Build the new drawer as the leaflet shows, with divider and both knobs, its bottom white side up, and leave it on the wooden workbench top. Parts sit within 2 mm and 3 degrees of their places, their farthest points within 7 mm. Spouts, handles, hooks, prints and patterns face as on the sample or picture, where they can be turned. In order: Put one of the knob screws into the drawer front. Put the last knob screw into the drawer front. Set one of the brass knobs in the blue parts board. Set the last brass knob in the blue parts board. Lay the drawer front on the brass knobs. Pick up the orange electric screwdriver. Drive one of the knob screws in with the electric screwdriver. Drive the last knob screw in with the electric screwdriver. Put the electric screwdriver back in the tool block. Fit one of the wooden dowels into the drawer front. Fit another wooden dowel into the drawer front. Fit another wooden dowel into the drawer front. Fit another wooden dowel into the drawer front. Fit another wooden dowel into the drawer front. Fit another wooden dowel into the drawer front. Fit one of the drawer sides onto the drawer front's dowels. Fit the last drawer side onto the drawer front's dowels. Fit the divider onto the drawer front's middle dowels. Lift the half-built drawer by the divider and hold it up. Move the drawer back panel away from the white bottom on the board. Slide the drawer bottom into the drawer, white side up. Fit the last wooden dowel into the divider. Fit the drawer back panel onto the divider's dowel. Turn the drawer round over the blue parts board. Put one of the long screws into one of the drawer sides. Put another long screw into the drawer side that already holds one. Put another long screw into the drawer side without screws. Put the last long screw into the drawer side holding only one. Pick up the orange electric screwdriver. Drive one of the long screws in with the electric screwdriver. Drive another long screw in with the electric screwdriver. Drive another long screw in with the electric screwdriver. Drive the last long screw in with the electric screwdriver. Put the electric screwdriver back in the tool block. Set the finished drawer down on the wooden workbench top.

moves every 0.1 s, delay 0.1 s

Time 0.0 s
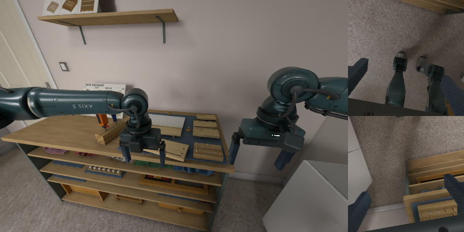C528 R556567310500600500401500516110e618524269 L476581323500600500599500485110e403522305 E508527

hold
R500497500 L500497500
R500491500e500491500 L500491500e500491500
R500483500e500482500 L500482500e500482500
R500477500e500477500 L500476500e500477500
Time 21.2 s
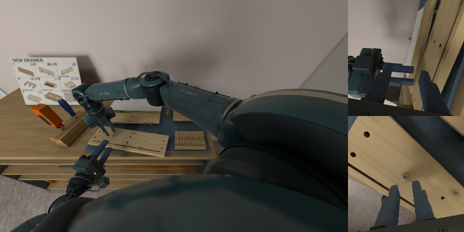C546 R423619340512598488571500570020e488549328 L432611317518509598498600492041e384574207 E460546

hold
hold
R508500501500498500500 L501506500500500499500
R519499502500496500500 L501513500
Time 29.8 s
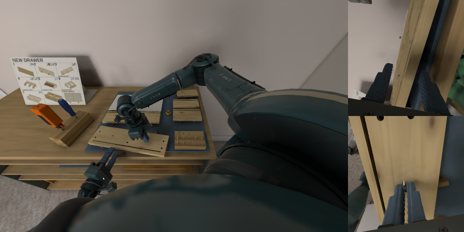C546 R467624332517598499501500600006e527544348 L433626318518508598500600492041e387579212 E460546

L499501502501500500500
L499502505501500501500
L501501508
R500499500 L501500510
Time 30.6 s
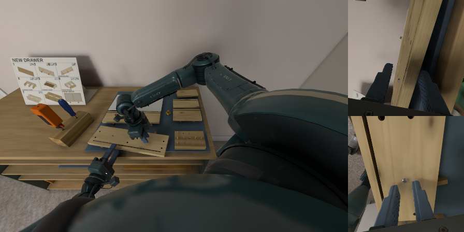C546 R467621332517598499501500600020e527543348 L433626323518507598499600493041e389580216 E460546

R500462500 L502501507
R500464500 L501502507
R500472500 L501502508
R500481500e502488500 L502501508
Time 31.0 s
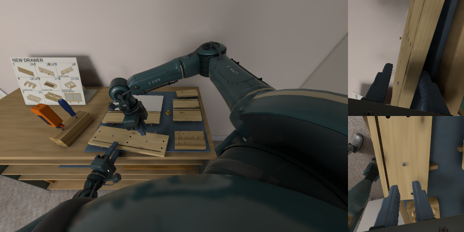C546 R467605332517599499501500600020e529536349 L434627326518507598499600493041e390581218 E460546

R501490500 L501500505
L500500501500500500460
L500500500499500500500
L500499500498501500500
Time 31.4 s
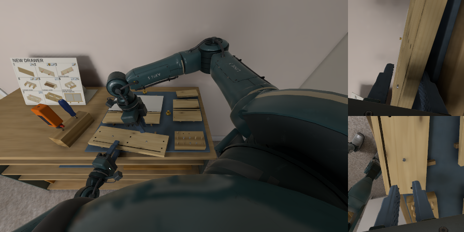C546 R467602332517599499502500600020e530533349 L434627328518507598499600493033e391581220 E460546

L500497500498501500500
L500498500498500500500
L500498500
hold
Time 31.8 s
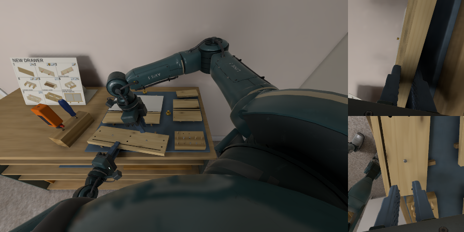C546 R467602332517598499502500600020e530533349 L434627328519511598498599489018e390580220 E460546

hold
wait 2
L500498500
hold
hold
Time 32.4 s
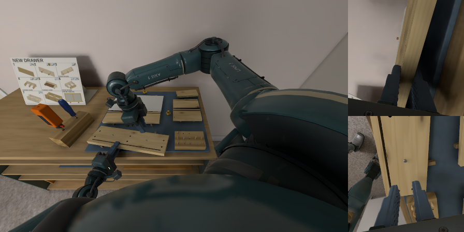C546 R467602332517598499502501600020e530533349 L434627328519511598498599489018e390580219 E460546

hold
R500494500 L500490500
R500487500 L500482499e493491498
R500479500501499500500 L501476495
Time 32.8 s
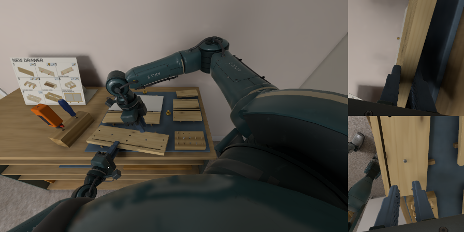C546 R467600332517598499502500600020e530533349 L434624328519511598498599489018e390580219 E460546

R500475500 L502477489502499500500
R500477500500500500500 L501484479503496500500
R501484499 L502494469504494499500
R500491500 L503500463505494499500
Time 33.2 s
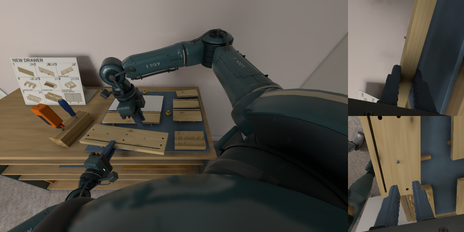C546 R467590332517599500501500600020e531529349 L434617321514510599498600491018e386576215 E460546

L502501462505494499500e500506474
L502502462505494499500
L502502464505495499500
L502502469504496499500
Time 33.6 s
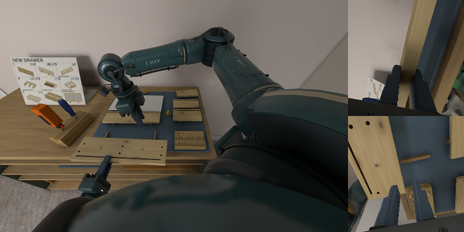C546 R467589332517599500501500600020e531528349 L435617304505503600500600497018e386579203 E460546

L501501477503496500500
L501500488
hold
hold
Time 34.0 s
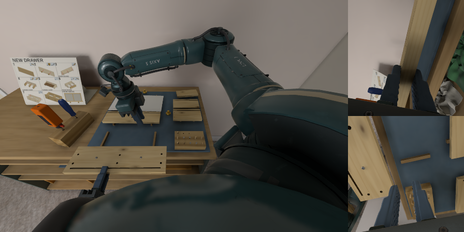C546 R467589332517598500501500600020e531528349 L435618296501500600499600500018e387580196 E460546

L500499500501500499500
L500499500
B501500503
B503499513
B507498528
B512496542
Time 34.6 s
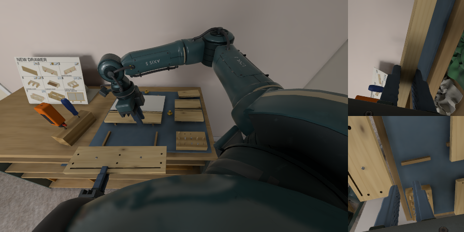C546 R467589332517599500501500600020e532528348 L435618296501500600500600500018e387580197 E460546

B515495553
L500499501502500499500 B518495563
B519495569
B520494572
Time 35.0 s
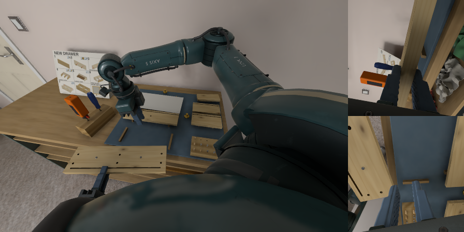C546 R467589332517599500501500600020e534528347 L435618296501499600500600501018e387580198 E460546

B520494572
B519494569
B517495563
B515496553
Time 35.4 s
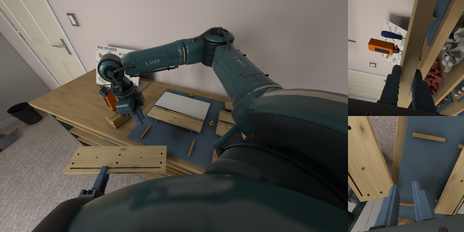C546 R467589332517598500501500600020e534528347 L435618296501499600500600501018e387581198 E460546

B512497542
B508498528
B503499514
hold
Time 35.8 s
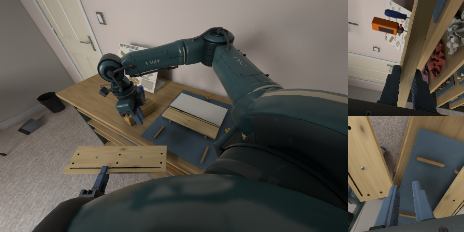C546 R467589332518598500501500600020e532528348 L435618296501499600500600501018e388581196 E460546

hold
hold
hold
hold
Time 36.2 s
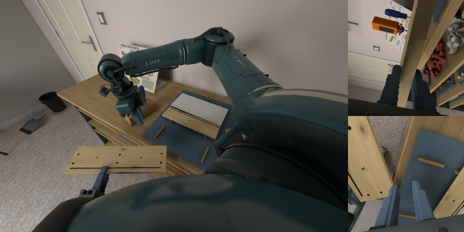C546 R467589332517598500501500600020e531528349 L435618296501499600500600501018e387581196 E460546

hold
R507502506501502501514
R514504514501505502500
R524507523501508503500
R531509530502510504500
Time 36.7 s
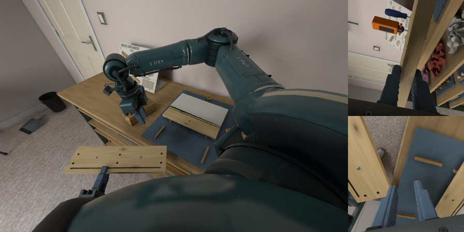C546 R470590335516599500505499600030e535528349 L435618296501499600500600501018e388581196 E460546

R536511534503511505500
R538511536504511505500
R538511537503512505500
R538511537503512505500
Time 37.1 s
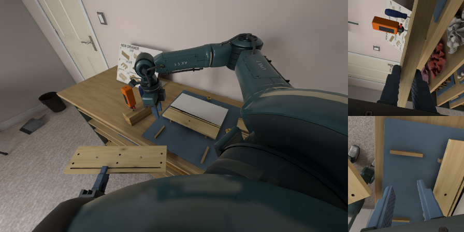C546 R485594349509600502520496598034e555532348 L435618296501499600500600501018e387581196 E460546

R538511537503512505500e543504486
R538511537503512505500
R537510537504512505500 L500499500
R538510537504512505500
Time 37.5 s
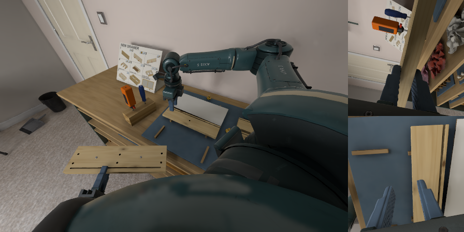C546 R502599365502600505538494592034e573534343 L435617296501499600500600501018e387580196 E460546

R538511538503512506500
R538511538503512506500
R538511537503512505500
R538510537503512505500
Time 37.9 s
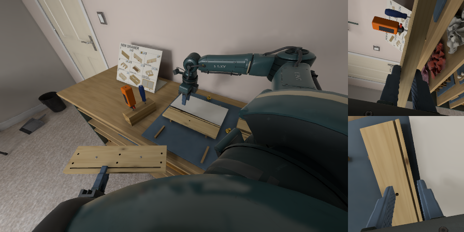C546 R519604381495599510555494584034e584537336 L435617296501499600500600501018e387580196 E460546

R538511537503512505500
R538511538504512505500
R538511538504512505500e503500499
R538510537503512505500e499499501
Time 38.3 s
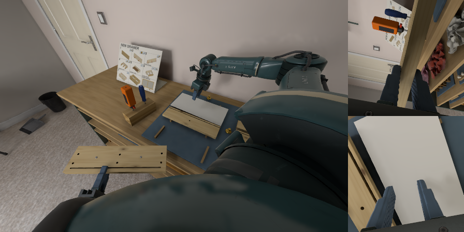C546 R536608397490598516569495572034e589539333 L435618296501499600500600501018e387580196 E460546

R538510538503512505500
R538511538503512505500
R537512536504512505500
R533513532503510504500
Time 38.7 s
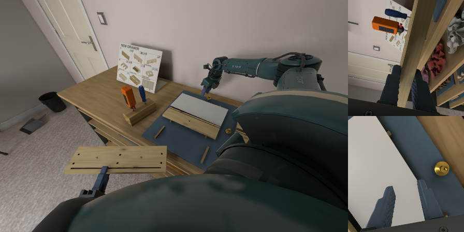C546 R553614414486597522581498558034e587540334 L435618296501499600500600501018e387581196 E460546

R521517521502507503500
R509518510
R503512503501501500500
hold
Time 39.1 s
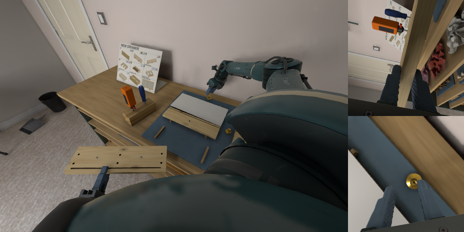C546 R563620423484595527587501549034e581544338 L435618296501499600500600501018e388581196 E460546

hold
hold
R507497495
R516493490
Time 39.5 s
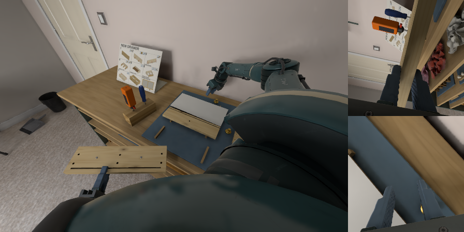C546 R564621423485595527587500549034e581544338 L435618296501499600500600501018e387581196 E460546

R526490485
R530490483
R522501487
R510512494
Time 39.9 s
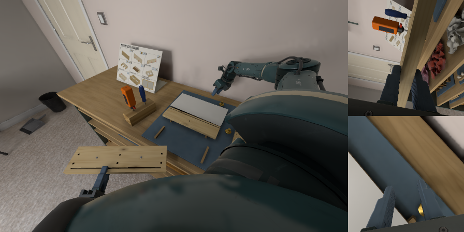C546 R573618417485595527587500549034e590541332 L435618296501499600500600501018e387581196 E460546

R503512498
hold
hold
hold
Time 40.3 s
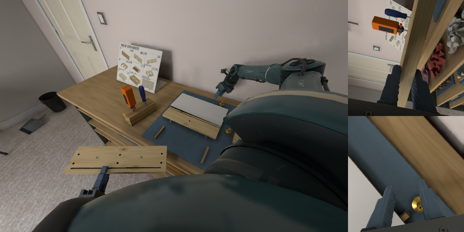C546 R576622415485595527587500549034e591542331 L435618296501499600500600501018e388581196 E460546

hold
R504502497
R509503493
R514505489
R516506487
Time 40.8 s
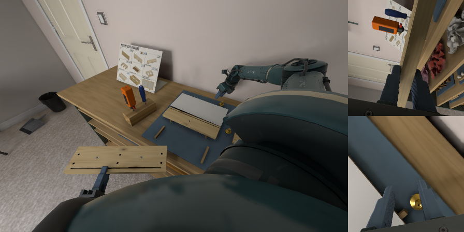C546 R578622414485595527587500549034e592542330 L435618296501499600500600501018e388581196 E460546

R514506488
R511505491
R506503495
hold
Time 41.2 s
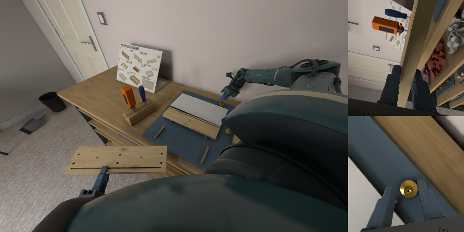C546 R584625409485595527587500549034e596541326 L435618296501499600500600501018e387581196 E460546

hold
R500505499500499499500
R500510499
R500512499
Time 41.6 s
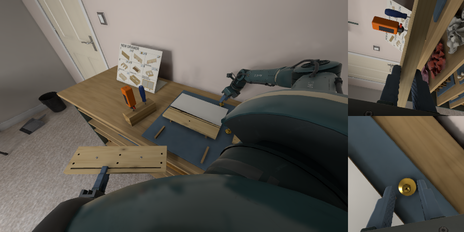C546 R584626409485595527587500550034e596541326 L435618296501499600500600501018e387581196 E460546

R500511500
R500506500
hold
hold
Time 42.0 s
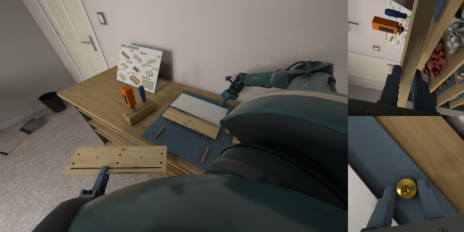C546 R584630409485595527587499550034e594542328 L435618296501499600500600501018e387581196 E460546

R500500500500501500466
hold
hold
hold
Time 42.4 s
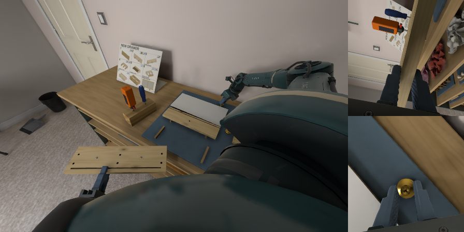C546 R584630409485595527587499549018e594542328 L435618296501499600500600501018e387581196 E460546

hold
hold
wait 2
R500491500
R500480500500499500500
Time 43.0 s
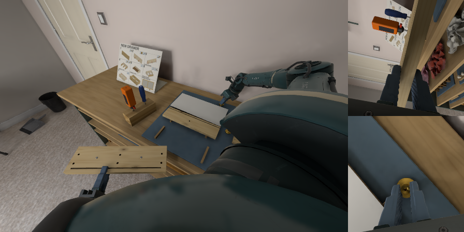C546 R584630409485595527587499549013e594542328 L435618296501499600500600501018e387581196 E460546

R499469499
R494464495500499500500
R480474485499497500500
R466488475499495500500e513497485
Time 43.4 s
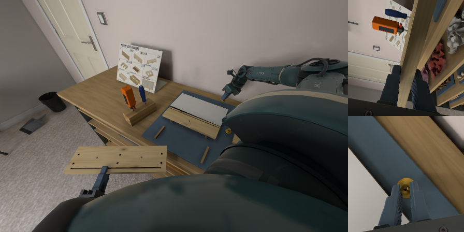C546 R583618408485595527587499550013e599539323 L435618296501499600500600501018e387581196 E460546

R458497469500493500500e512500485 Le500502499
R457500467500493500500
R456501467499493500500
R457502467499493500500
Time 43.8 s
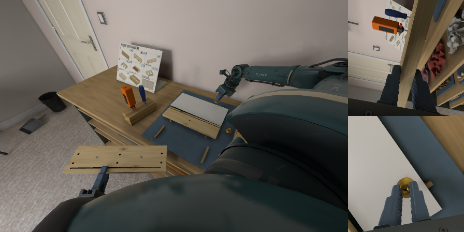C546 R566615396483595525582499558013e604537317 L435618296501499600500600501018e387581196 E460546

R457502467499493500500
R457501467500493500500
R456501467499493500500
R456501468499493501500
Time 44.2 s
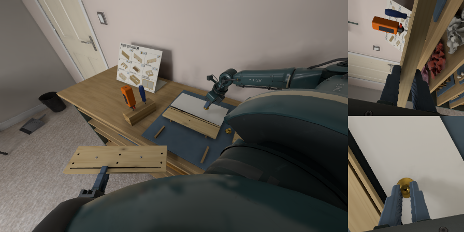C546 R547616382481596523575499566013e604537317 L435618296501499600500600501018e387581196 E460546

R457501468500493501500
R457502467500493500500
R457501467500493500500
R458501468499493500500
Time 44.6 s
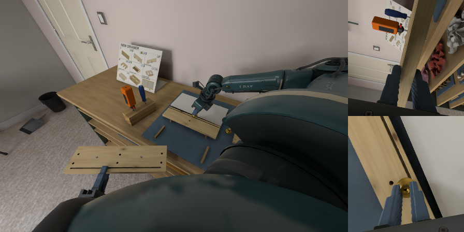C546 R528616368479595521568499573013e600538321 L435618296501499600500600501018e387581196 E460546

R458501468499493500500
R457501468500493501500e475505524
R457501468500494501500e471504525
R457501468500494501500
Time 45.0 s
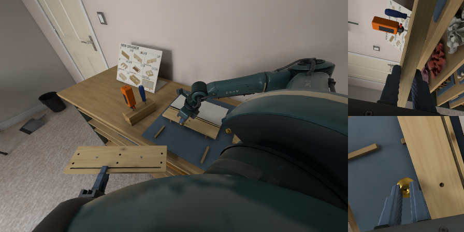C546 R509617354477596518560500580013e592541330 L435618296501499600500600501018e388581196 E460546

R460502469500493500500
R463504472500494500500
R474511480500496500500
R485518489500497501500
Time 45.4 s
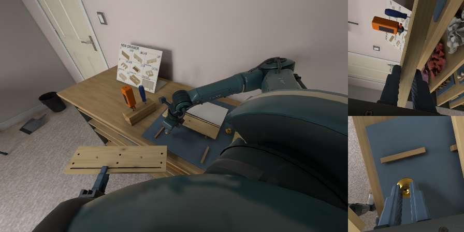C546 R491618341475595516552500585013e577545340 L435618296501499600500600501018e387581196 E460546

R495521496
R499518499
R500511500
hold
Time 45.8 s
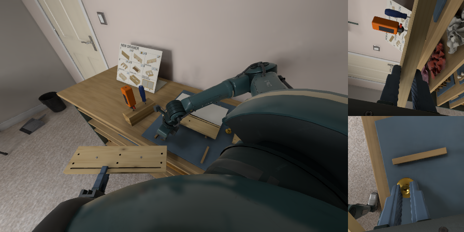C546 R487626339474595515550500587013e571549342 L435618296501499600500600501018e387581196 E460546

hold
hold
hold
R500502502500501500500
R500505503
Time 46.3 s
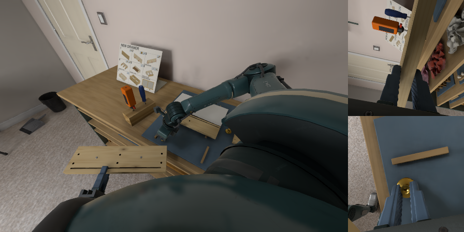C546 R487627339474595515550500586013e571549342 L435618296501499600500600501018e387581196 E460546

R500506502500501500500
R500506500
hold
R500501500500500500517
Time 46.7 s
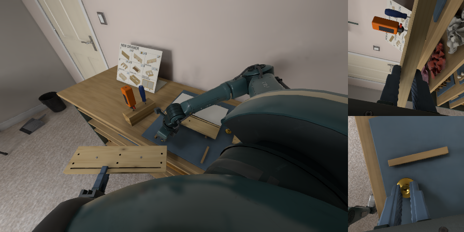C546 R487630339474595516551500586013e570550343 L435618296501499600500600501018e387581196 E460546

hold
hold
hold
hold
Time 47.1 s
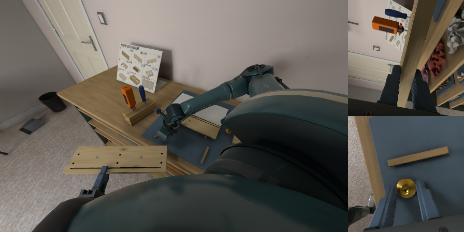C546 R487630340474595516551500586030e570550343 L435618296501499600500600501018e387581196 E460546

hold
R500491499
R502482500e504491499
R513477501499500498500e514485496
R526477503498500496504
